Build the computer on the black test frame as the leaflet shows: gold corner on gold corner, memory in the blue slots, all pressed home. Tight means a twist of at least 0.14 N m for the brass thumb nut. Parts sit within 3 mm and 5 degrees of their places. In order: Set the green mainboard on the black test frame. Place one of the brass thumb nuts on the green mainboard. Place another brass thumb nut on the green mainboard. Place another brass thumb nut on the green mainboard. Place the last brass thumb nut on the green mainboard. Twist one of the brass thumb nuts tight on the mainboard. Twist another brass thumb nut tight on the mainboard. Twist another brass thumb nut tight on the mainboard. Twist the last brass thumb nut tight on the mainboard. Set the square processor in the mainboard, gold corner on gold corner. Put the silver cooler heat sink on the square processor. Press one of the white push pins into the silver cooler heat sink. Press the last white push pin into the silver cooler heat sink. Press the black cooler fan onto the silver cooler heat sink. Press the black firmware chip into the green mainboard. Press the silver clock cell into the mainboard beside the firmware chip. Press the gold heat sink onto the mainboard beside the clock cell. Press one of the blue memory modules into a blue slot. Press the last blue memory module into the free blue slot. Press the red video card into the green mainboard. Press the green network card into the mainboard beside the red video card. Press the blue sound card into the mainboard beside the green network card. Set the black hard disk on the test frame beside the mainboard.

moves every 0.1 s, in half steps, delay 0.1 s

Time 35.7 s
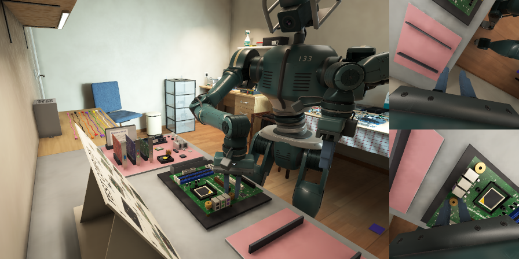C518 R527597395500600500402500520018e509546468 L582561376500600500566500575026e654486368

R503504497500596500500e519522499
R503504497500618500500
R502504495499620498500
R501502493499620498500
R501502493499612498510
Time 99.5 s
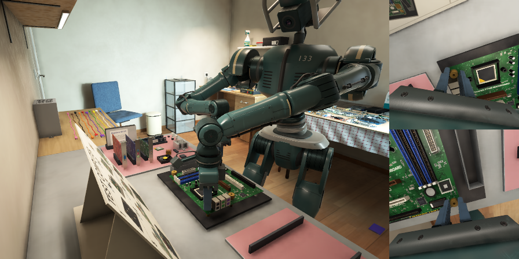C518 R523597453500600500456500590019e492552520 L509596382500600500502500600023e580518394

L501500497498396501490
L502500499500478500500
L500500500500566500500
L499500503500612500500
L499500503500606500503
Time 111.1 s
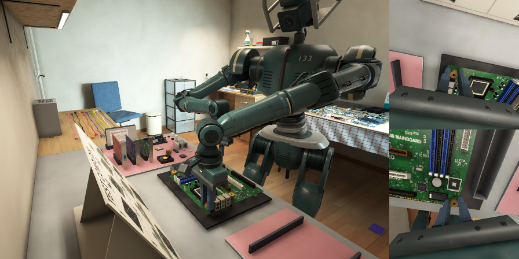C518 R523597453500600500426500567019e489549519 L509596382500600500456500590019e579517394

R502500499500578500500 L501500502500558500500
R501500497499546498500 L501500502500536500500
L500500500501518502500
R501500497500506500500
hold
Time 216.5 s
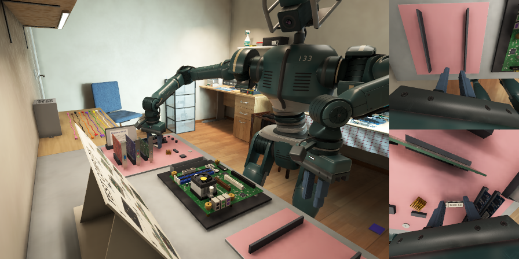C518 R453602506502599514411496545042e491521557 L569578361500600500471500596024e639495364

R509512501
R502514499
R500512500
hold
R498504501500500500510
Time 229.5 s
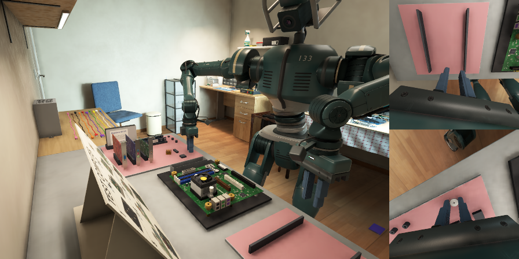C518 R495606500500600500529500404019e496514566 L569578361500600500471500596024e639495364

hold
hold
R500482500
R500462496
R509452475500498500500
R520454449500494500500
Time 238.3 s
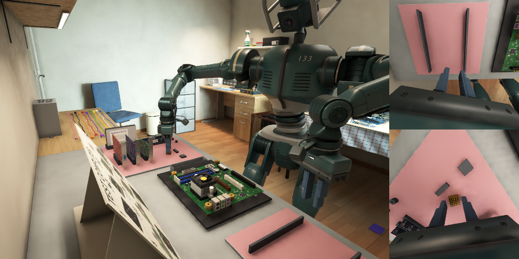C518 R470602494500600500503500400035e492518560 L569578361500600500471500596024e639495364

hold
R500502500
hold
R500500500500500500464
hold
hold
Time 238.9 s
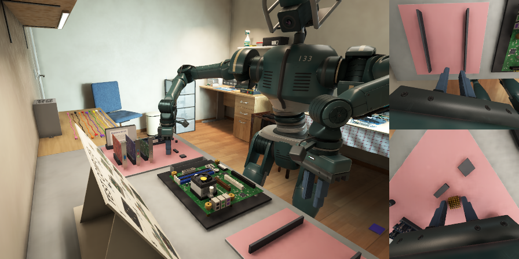C518 R470604494500600500503500400031e492519559 L569578361500600500471500596024e639495364

hold
hold
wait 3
R500482500
R503462497
R518450480500494500500
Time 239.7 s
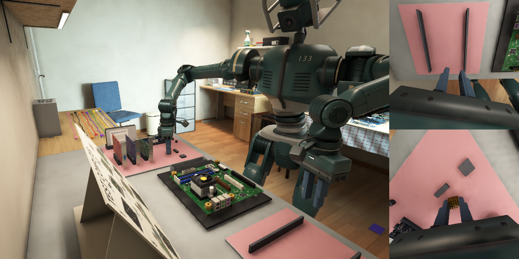C518 R470603494500600500503500400022e492519560 L569578361500600500471500596024e639495364

R538454461500488500500
R554468441500482500500
R564486430500478500500e477526455
R568494424500478500500e473530446
R568496424499478498500e474534437
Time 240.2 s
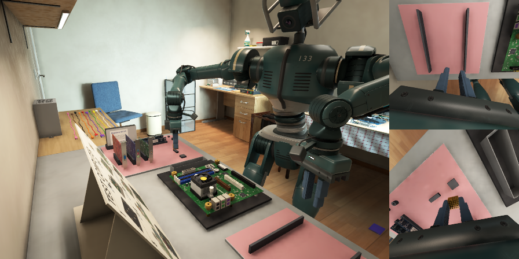C518 R481593483500600500515500401022e489521555 L569578361500600500471500596024e639495364

R569496426499476498500e477538429
R569496426500476500500e480538420
R569494426500478500500
R568494424500478500500
R567496427500478500500
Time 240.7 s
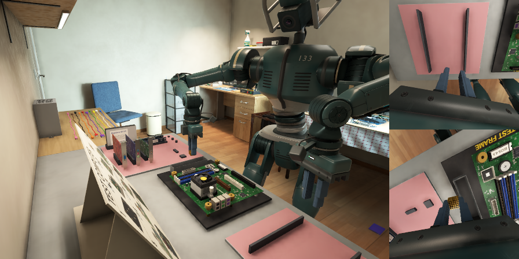C518 R500592463500600500535500406022e484530535 L569578361500600500471500596024e639495364

R563496433500478500500
R550496447497484499500
R533498465497490499500
R515500483
R504500494500498500500
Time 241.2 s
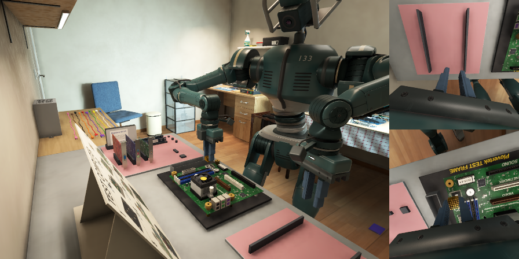C518 R515591447501600500550500413022e484537516 L569578361500600500471500596024e639495364

hold
hold
R500516500
R500532500
R500532500
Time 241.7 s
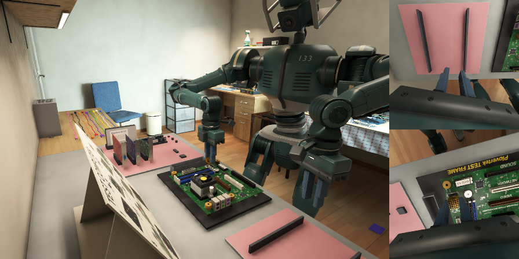C518 R515592446500600500551500414022e484538515 L569578361500600500471500596024e639495364

R500524500
hold
R500504500
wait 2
R500512500
R500518500
R500526500
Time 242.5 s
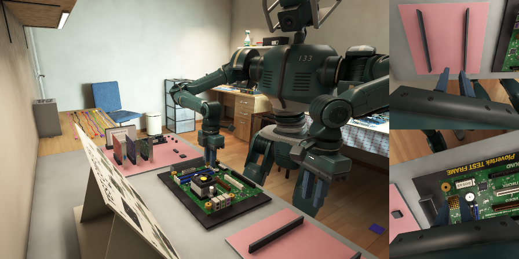C518 R515597446500600500551500414022e485539515 L569578361500600500471500596024e639495364

R500532500502500499500
hold
hold
R500522500500500500500
R500512500
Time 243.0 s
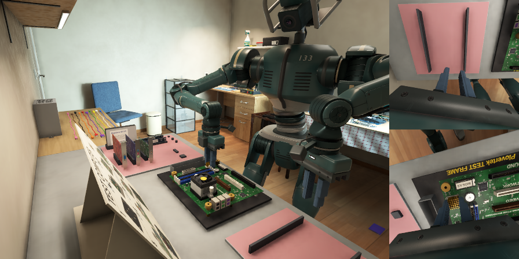C518 R515598446500600500551500414022e485540514 L570578361500600500471500596024e639495364

R500504500
R500498500
R500496500
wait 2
R500498500500500500511
hold
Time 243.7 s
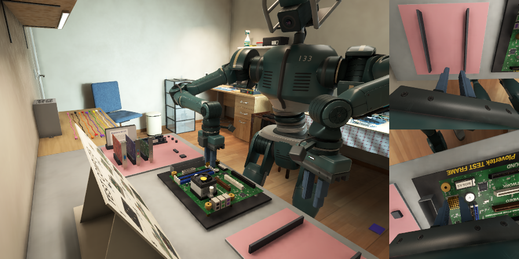C518 R515598446500600500551500414022e485540515 L569578361500600500471500596024e639495364

R500500500
hold
hold
hold
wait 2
R500480500
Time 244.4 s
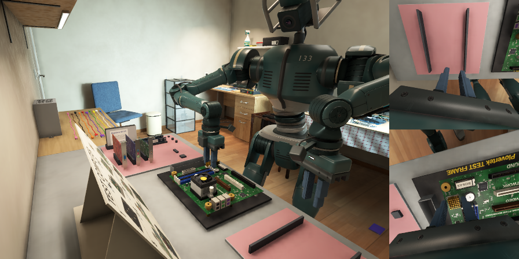C518 R515597446500600500551500414033e485539515 L569578361500600500471500596024e639495364

R500458500
R495430504
R490418508500504500480
R481440521500528500500
R471476534502552499500
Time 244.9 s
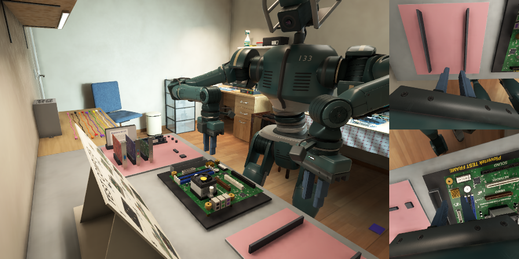C518 R514582447500600499548499412026e483534515 L569578361500600500471500596024e639495364

R462502544502566499500
R459510547502568499500
R457512548500568500500
R457510548500568500500
R455510549501568502500
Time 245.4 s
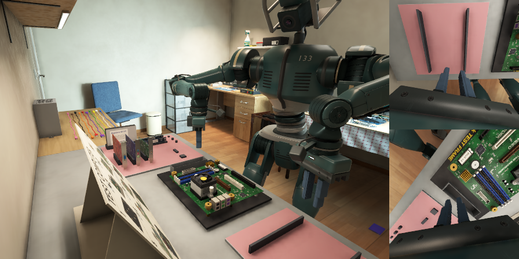C518 R503583459501600500489500401013e483531530 L569578361500600500471500596024e639495364

R457512548500568500500
R457512548500568500500
R457510548502568499500
R457510548502568499500
R455510549500568500500
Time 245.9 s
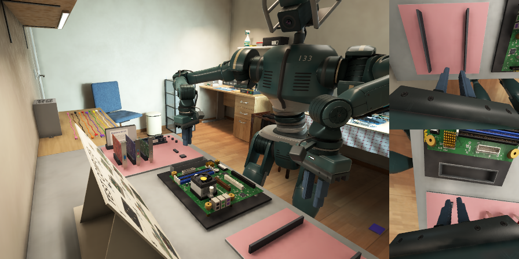C518 R491585472501600500433500426013e486526545 L569578361500600500471500596024e639495364

R457512548500568500500
R457510548500568500500
R456510546503568501500
R457510548502568499500
R457512548500568500500
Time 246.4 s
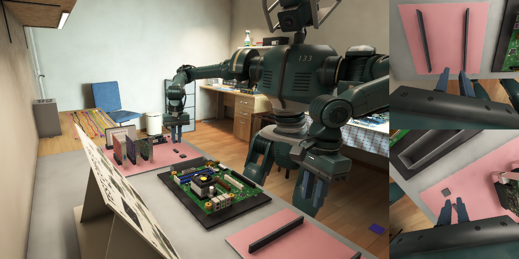C518 R479588485500600500402500481013e490520557 L569578361500600500471500596024e639495364

R455512549501568502500
R457510548500568500500
R457510548500566500500
R457510548502566499500
R457512548502568499500
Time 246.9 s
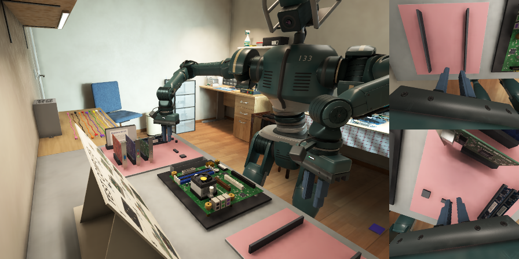C518 R467591498500600500409500542013e494514564 L569578361500600500471500596024e639495364

R456512546501568502500
R460510545501562502500
R468506537502548499500
R478506524500534500500
R489502511500518500500
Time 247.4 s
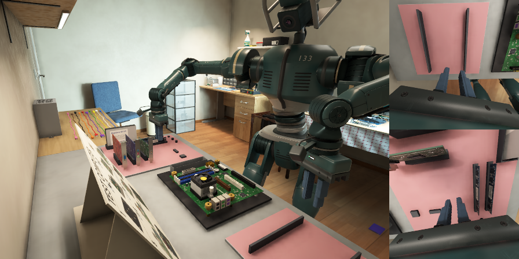C518 R457593509500600500444500583013e496511567 L569578361500600500471500596024e639495364

R497500503
hold
hold
R492500516
R480500534
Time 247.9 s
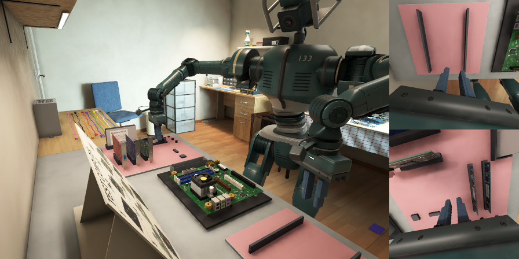C518 R456593510500600500448500585013e496511567 L569578361500600500471500596024e639495364

R471502551500502500500
R468504554
R476520542
R487538521
R496538506
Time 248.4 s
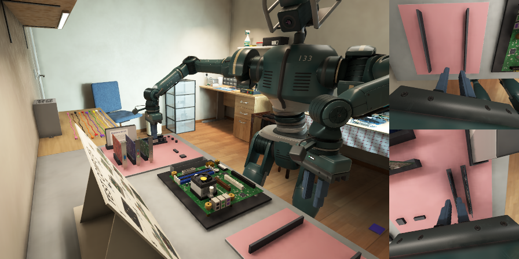C518 R449596522500600500449500586013e498508569 L569578361500600500471500596024e639495364

R500526500
R500512500
hold
R500500500
R500500500500500500486
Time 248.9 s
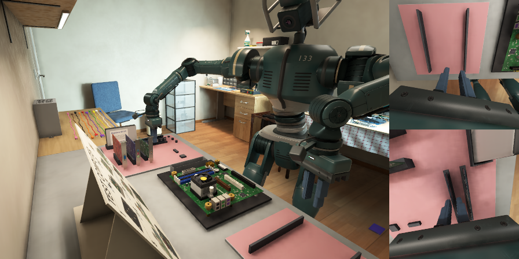C518 R449601522500600500449500586013e497511567 L569578361500600500471500596024e639495364

R500500500
hold
hold
hold
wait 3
R499478503
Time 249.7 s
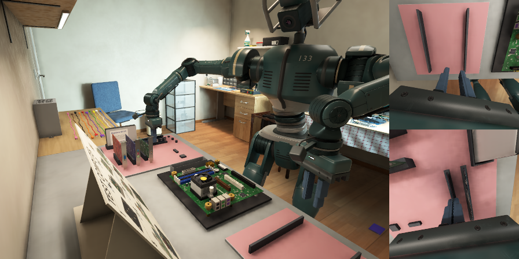C518 R449601522500600500449501586001e497511567 L569578361500600500471500596024e639495364

R500454500
R504428490
R515418472
R528438443
R544468417
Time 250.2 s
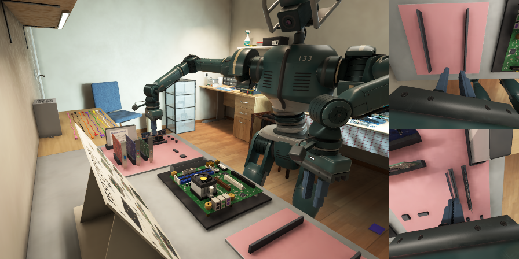C518 R451588519500600500449500586001e499506570 L569578361500600500471500596024e639495364

R551490403500500500500
R551498403
R551500403
R550500401e465546447
R552500401e465540441
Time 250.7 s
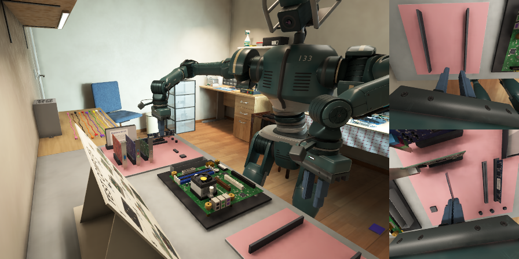C518 R462584498500600500449500586001e494515563 L569578361500600500471500596024e639495364

R553500402
R552500405
R551500403
R551500403
R551500403
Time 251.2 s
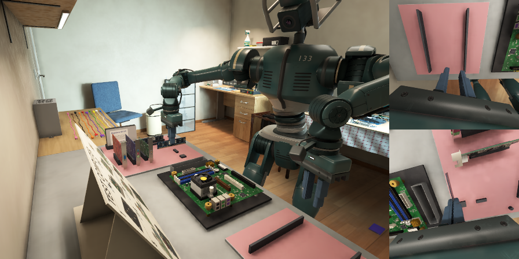C518 R478584469500600500449500586001e485526544 L569578361500600500471500596024e639495364

R551500403
R551500403
R551502403
R549500404
R550502406501500502500
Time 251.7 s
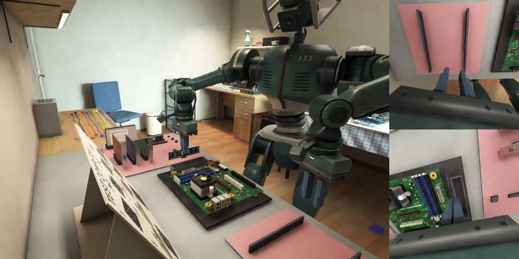C518 R492584444501600500449500586001e483536518 L569578361500600500471500596024e639495364

R546508412
R533520439
R516530470
R505524491
hold
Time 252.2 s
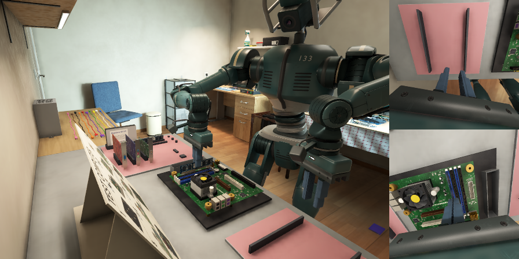C518 R502588425500600501449499586001e488540498 L569578361500600500471500596024e639495364

hold
hold
R501506502
R503514501
R503516501
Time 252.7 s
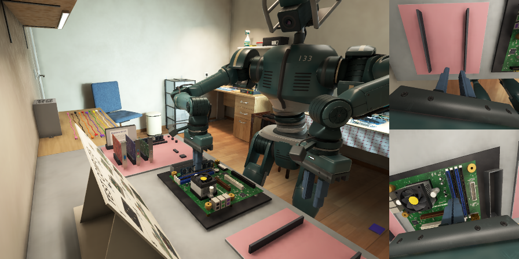C518 R502590425500600500449500586001e488540498 L569578361500600500471500596024e639495364

R500514500
R500512500
R500512500
R500512500
R500510500
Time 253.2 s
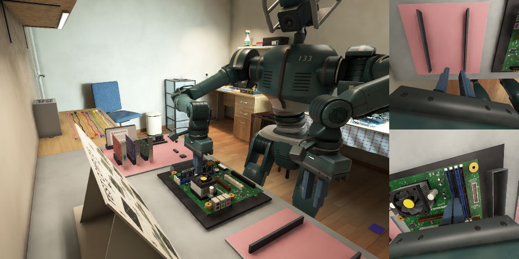C518 R502594425500600500449500586001e488542498 L569578361500600500471500596024e639495364

R500506500
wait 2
R500512500
R500522500
R501534502
R501546502
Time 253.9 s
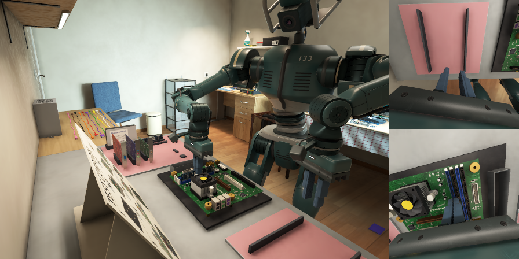C518 R503595425500600500449500586001e489542498 L569577361500600500471500596024e639495364

R499556503
R501562502
R501564502
R494506496
R496502495501500497500 L494504496
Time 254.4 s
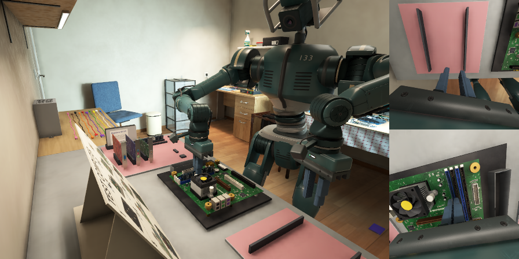C518 R502596425499600499449500586002e489543498 L570577362500600500471500596024e639495364

R496502495499500498500
hold
hold
hold
R497500497
R497500499
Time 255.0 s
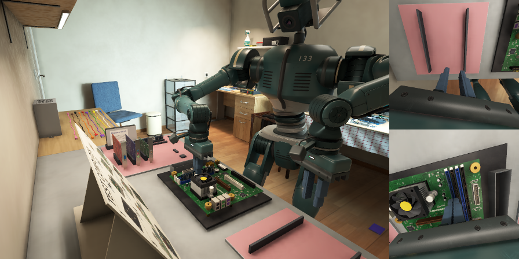C518 R502596425499600500449500586001e489543498 L569578361500600500471500596024e639495364

R497496499
R499492498499500498500
R499490498
hold
hold
R499494498499500498510
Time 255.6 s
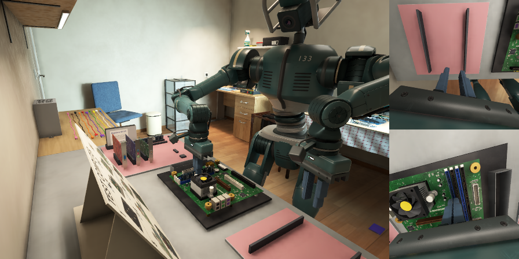C518 R502596425500600500449500586001e489543499 L569578361500600500471500596024e639495364

R499498498
R500504500
hold
hold
hold
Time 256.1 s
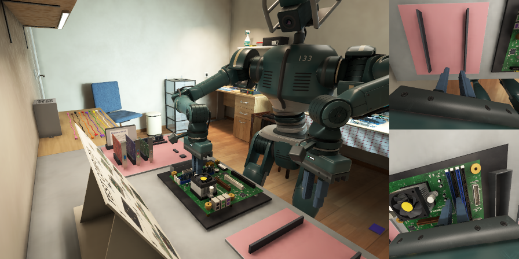C518 R502596425500600499449501586011e489543498 L569578361500600500471500596024e639495364

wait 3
R500480500
R500456500
R498428501
R495416509500500500503
R479442539
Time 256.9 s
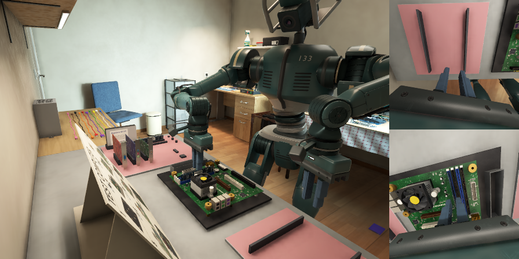C518 R502587425500600499449501586011e487540498 L569578361500600500471500596024e639495364

R463482572
R452508589 L500500500
R449516592
R450518594
R452518593
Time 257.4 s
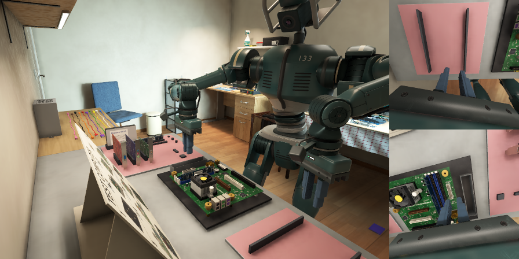C518 R492581442500600499449501586014e483535516 L569578361500600500471500596024e639495364

R452516593
R450516594
R450518594
R451518592
R451516592
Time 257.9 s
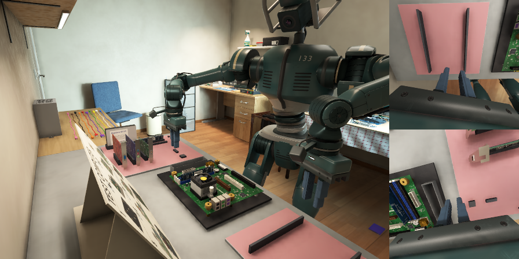C518 R479586467500600499449501586014e485529542 L569578361500600500471500596024e639495364

R451516592
R450516594
R450518594502502499500
R452518593
R451516592
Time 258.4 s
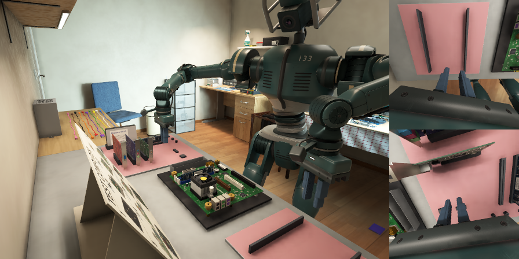C518 R465590492500600500449500586014e492518560 L569578361500600500471500596024e639495364

R451516592500500500500
R453516586
R464512569
R475508545
R487504521
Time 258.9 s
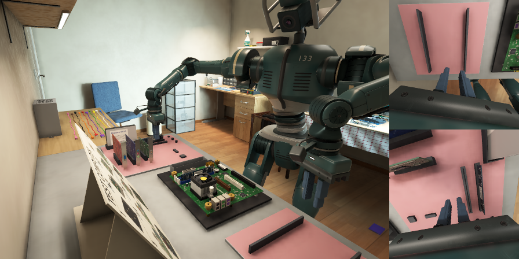C518 R453594515500600500449500586014e497510568 L569578361500600500471500596024e639495364

hold
R501500502
hold
R499500503
R491500515
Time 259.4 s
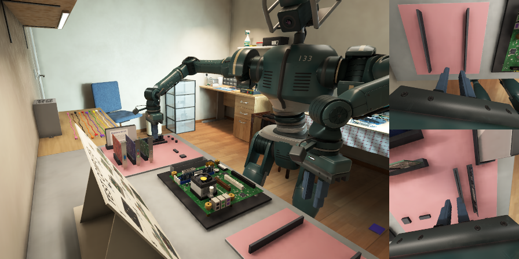C518 R451594517500600500449500586014e497509568 L569578361500600500471500596024e639495364

R483500531
R477500549
R473504555
R480518541
R489532522
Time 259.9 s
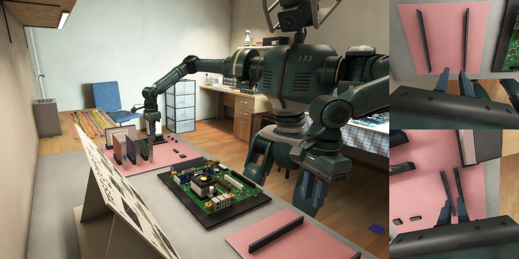C518 R446594526500600500449500586014e499507569 L569578361500600500471500596024e639495364

R497534508
R499524503
R500512500
hold
hold
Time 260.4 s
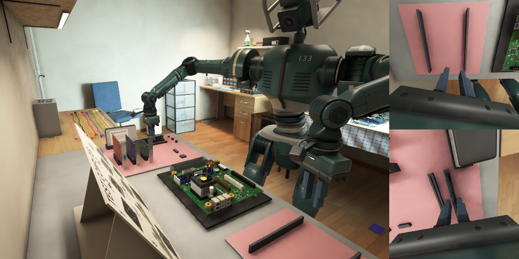C518 R445601529500600500449500586014e498509568 L569578361500600500471500596024e639495364

R500500500500500500486
hold
hold
hold
hold
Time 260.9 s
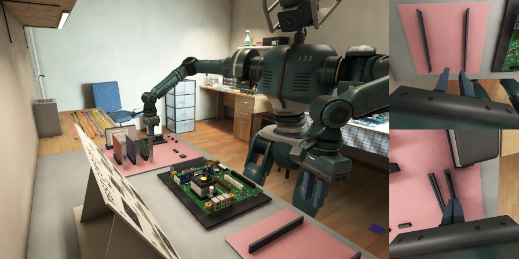C518 R445601529500600500449500586001e497509568 L569578361500600500471500596024e639495364

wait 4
R499500503
hold
hold
R499480503
R502456499
R508432484
R520422459
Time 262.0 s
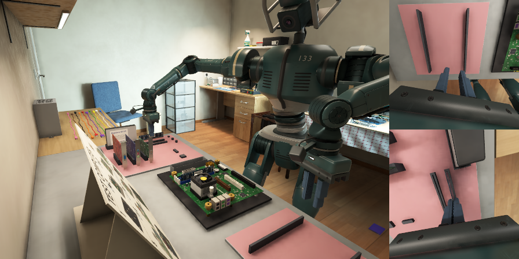C518 R445595529500600500449500586001e498507569 L569578361500600500471500596024e639495364

R533432434
R544452419
R550466410
R549468408
R548470407
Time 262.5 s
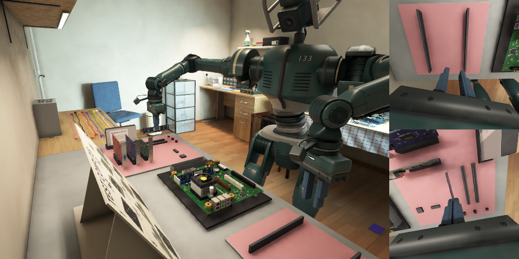C518 R456580510500600500449500586001e499506569 L569578361500600500471500596024e639495364

R548470407
R549468408e467540457
R549468408e465538447
R549468408
R549470408500498500500
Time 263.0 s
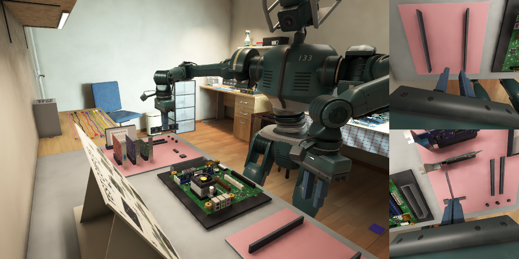C518 R469572485500600500450500586001e491516559 L569578361500600500471500596024e639495364

R549468408
R549468408500500500500
R549470408
R549470408e476510400
R549470408e478486401
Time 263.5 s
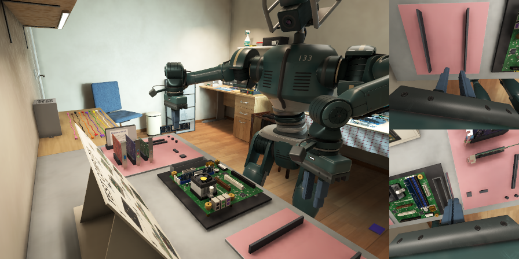C518 R483564461501600500449500586001e483526536 L569578361500600500471500596024e639495364

R549468408e482464404
R549470408500500500500e488458403
R548476411e496460406
R543506422e504480416
R536542435
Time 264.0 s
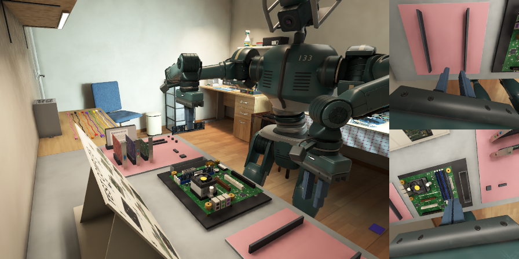C518 R496557437500600500449500586001e480518510 L569578361500600500471500596024e639495364

R521578461
R507598486
R500606500
R499602503
R501580502
